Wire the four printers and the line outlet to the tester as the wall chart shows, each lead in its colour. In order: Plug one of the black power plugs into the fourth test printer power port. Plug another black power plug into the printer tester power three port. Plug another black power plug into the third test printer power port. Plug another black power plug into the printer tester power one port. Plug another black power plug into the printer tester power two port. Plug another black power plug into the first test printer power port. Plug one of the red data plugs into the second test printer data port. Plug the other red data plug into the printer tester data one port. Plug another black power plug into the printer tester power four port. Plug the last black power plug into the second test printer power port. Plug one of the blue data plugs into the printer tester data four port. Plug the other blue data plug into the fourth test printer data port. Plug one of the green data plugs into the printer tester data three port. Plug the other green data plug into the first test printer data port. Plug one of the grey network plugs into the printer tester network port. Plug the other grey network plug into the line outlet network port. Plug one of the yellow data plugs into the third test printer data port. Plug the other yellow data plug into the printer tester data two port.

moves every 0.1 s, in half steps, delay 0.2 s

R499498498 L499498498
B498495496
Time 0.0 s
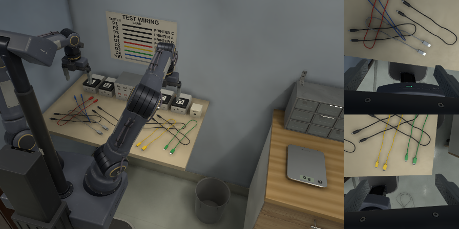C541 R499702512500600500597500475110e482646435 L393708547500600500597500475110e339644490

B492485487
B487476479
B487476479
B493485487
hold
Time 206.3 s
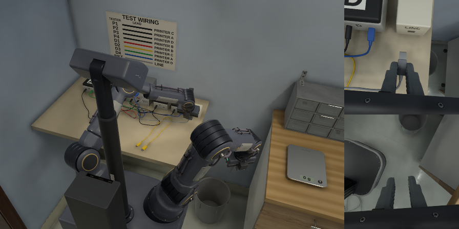C541 R574747445496598520598500520021e532642389 L533764546513591540595500469013e456681501

L510520515
L504510509
hold
hold
hold
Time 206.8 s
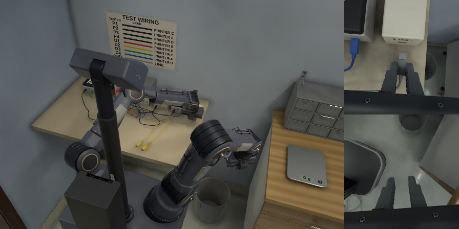C541 R574747445495598520598500520021e532642389 L539771552513591540595500469013e463690502

L497498510
L499498518
L501498519
L502498515
L504498516
L505498518
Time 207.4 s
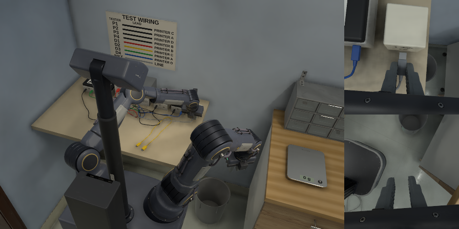C541 R574747445495598520598500520021e532642389 L539771555513591540595500469013e463692503

L505496520
L504496518
L503498519
L504498518
L500498508
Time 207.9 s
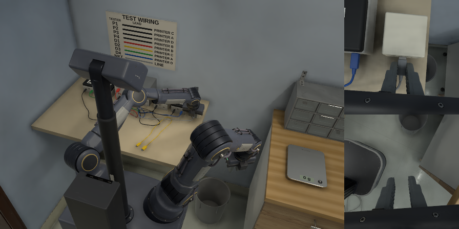C541 R574746445495598520598500520021e532642389 L541771558512591538595500469013e465696503

L497498503
L496498499
L497496497
Le497502503
hold
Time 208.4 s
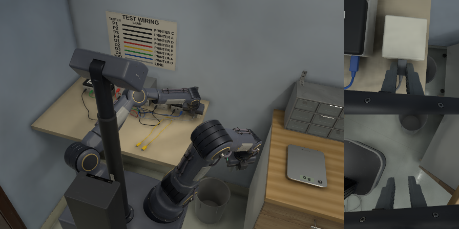C541 R574747445495598520598500521021e532642389 L541771559513591539595500469013e465695503

hold
hold
L497496497500498500512
hold
hold
hold
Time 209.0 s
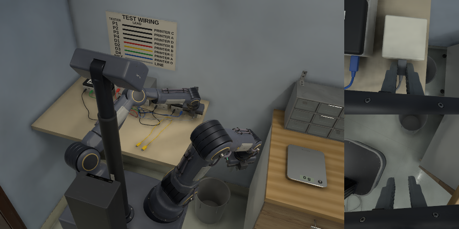C541 R574747445495598520598500520021e532643389 L541771559513591540595500469013e465695503

hold
hold
L495492495
L491476487
L482462476500510500500
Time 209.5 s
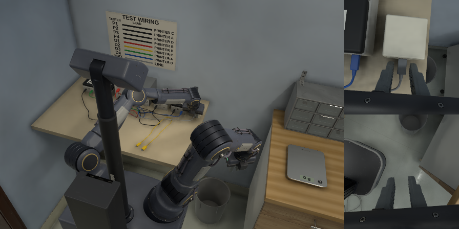C541 R574747445495598520598500521021e532643389 L541771558513591540595500470025e465695503

L464460463500526500500
L450466455500544500497
L441476451500562500500
L442488453500572500500e390476530
L445494458498578499500
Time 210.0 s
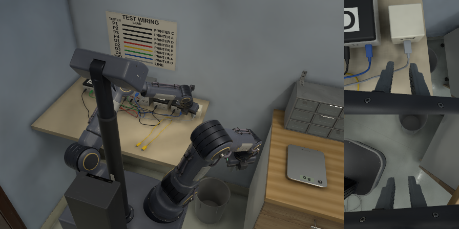C541 R574747445495598520598500521021e532643389 L532762550522590536585500447025e453682504

L448498461498578499500
L450498462498578499500
L452498464500576500500
L454498465500578500500
L454500465498578499500e441554525
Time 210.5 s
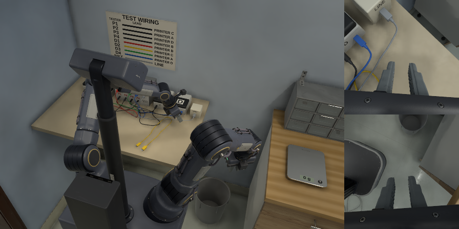C541 R574747445495598520598500521021e532642389 L518761539540591513530500404022e425681511

L456500465498576501500e452556522
L453500467500576500500e464550517
L453498467500578500500e475544514
L453498467500576500500
L451498466500578500500
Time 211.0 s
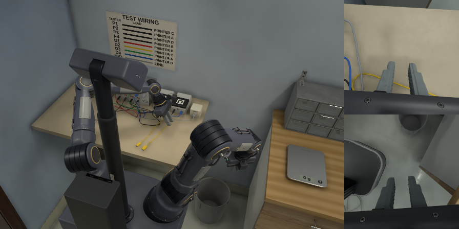C541 R574747445495598520598500520021e532642389 L507761531540591486465501406022e410693517

L451500466499578502500
L451498468499576502500
L447498465500578500500e507520506
L447498467500576500500e505518505
L444500468499576502500
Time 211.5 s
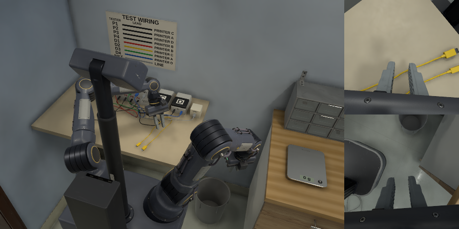C541 R574747445495598520598500520021e532642389 L493761521517591462409500460022e408700519

L442500468499576502500
L441502465500574500500
L441502467500568500500e490502499
L444506470500560500500
L452512472500548500500e489488495
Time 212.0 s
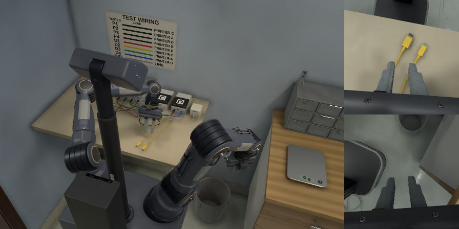C541 R574747445495598520598500521021e532642389 L479761513491591459402500522022e408702520

L459516476499538502500e492476492
L470520481499526502500
L482516489500512500500
L491508495500504500500
hold
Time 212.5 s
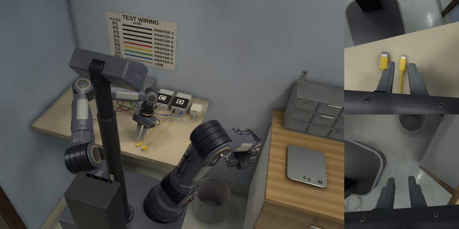C541 R574746445496598520598500520021e532643389 L467765507474591467421500561022e405700518

hold
L499516498
L496532499
L496540499
L498536499
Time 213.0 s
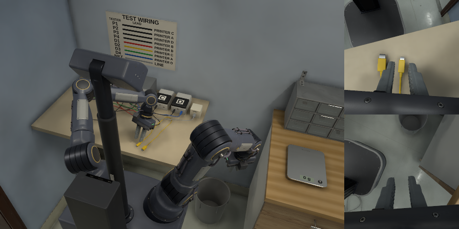C541 R574746445496598520598500521021e532643389 L466767506474591467421500562022e405701519

L499528498
L499520498
L498510499
hold
L498502499501500498478
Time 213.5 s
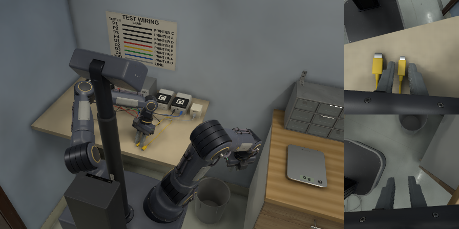C541 R574746445496598520598500521021e532643389 L466776506474591467421500562022e405705520

hold
hold
hold
hold
hold
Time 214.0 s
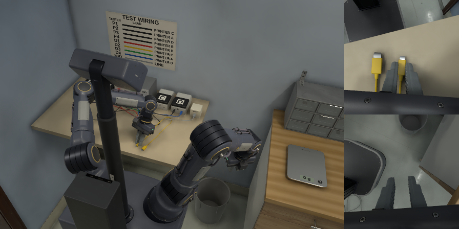C541 R574747445496598520598500521021e532643389 L466776507474591467421500562011e405705520

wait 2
L501484498
L502464501500496500500
L507444506500474500500e486476492
L511432513500450500500e476470487
L513430522500432500500e469464483
L516436525500426500500e468464481
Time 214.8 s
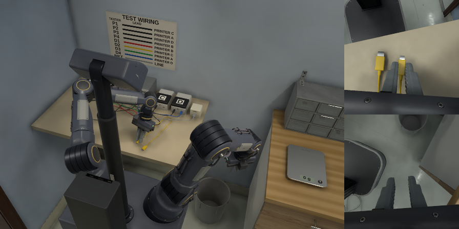C541 R574746445496598520598500521021e532643389 L467770507477591465417500555011e404702519

L521444531498422499500e470468481
L524452535498422499500e474474482
L524464540500424500500
L526472542500422500500
L525480544501424498500
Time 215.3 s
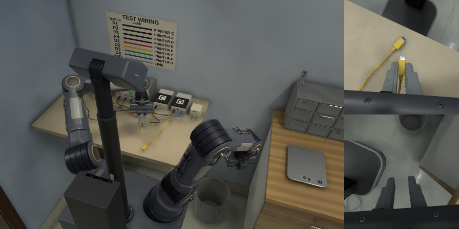C541 R574746445495598520598500520021e532642389 L471755514501591458400500497011e396692514

L526484549501422498500
L524490548500424500500
L524494550502422501500e492476483
L524496550502422501500
L524498550500422500500
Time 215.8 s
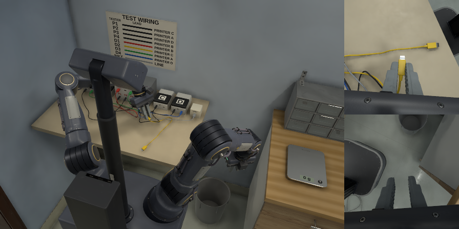C541 R574746445496598520598500520021e532642389 L479748528531590471433500426011e392685509

L524498550500422500500
L522502549502422499500
L521504551502422499500
L521508551500422500500
L521512551500422500500e557472495
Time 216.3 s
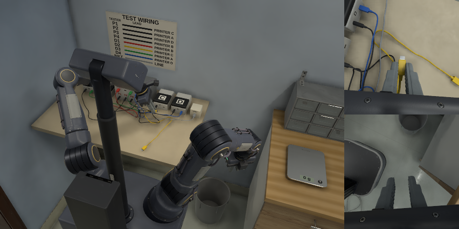C541 R574746445496598520598500520021e532643389 L485748541542591497492500400011e395676504

L519520553500422500500
L517530550500422500500
L515540545502424501500
L512550541502430501500
L511556536502436501500
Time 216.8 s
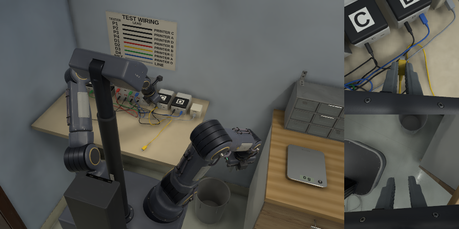C541 R574746445496598520598500520021e532642389 L491754557532591528567499426011e411669503

L508554531500452500500
L507548527500470500500
L505536520
L503526513500496500500e512524516
L500512506e502514509
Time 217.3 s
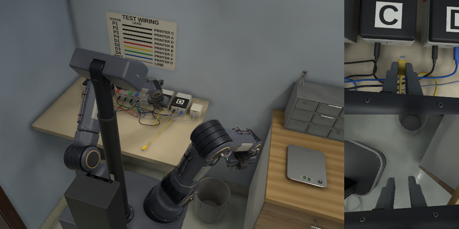C541 R574747445496598520598500521021e532642389 L494767567514591540595499468011e432673505

Le501506504
hold
hold
L499500504
L499500512
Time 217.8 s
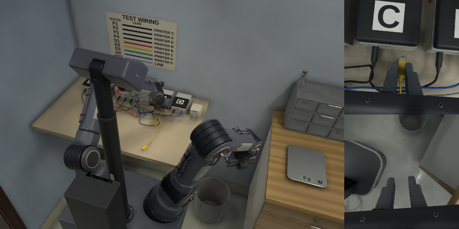C541 R574746445496598520598500520021e532642389 L495771569513591540595499469011e433676507

L500500515
L501498513
L503496511
L504498509
L503498511502500501500
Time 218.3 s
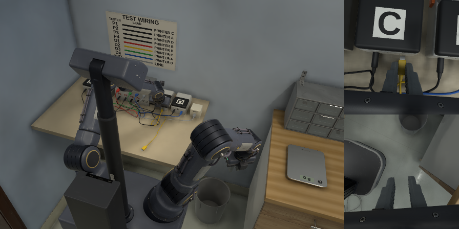C541 R574747445495598520598500520021e532642389 L496771571513591540595500469011e433678508

L504498516
L504498518
L504498516
L500498506
L500498500
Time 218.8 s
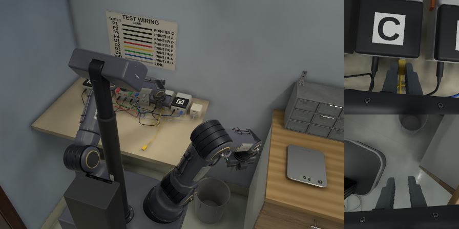C541 R574746445496598520598500521021e532642389 L496771573512591539595500469011e434680509

L499498498
L499498496
hold
hold
L499498496500500500512
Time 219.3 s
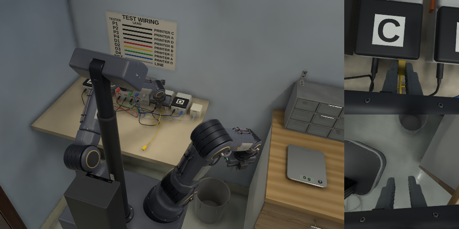C541 R574747445495598520598500521021e532642389 L496771574513591540595500469011e434679509

hold
hold
hold
L495490495
L493474488
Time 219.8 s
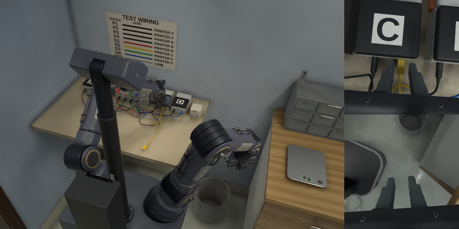C541 R574747445495598520598500520021e532642389 L496771573513591540595500469023e435679509

L491452479
L489430470
L489422464500518500503
L490422460500548500500e424470483
L489436458498570499500
